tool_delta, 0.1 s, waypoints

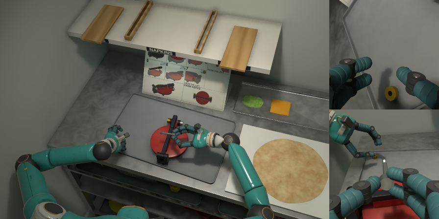R -46 1228 838, -89 27 36, 38 0 93, 7, tips 0 -12 145, 12 11 146, -12 12 146. L -290 1300 897, 14 66 74, 40 65 -65, 29, tips 0 24 145, 12 -23 147, -12 -22 147. Base. Camera 1374, -6 78 62, 100 7 0

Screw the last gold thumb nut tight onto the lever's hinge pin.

R500500500500500500493t500514494i500490497m500488495 L461487512495493425501t500501500i500500500m500500500 B500500500
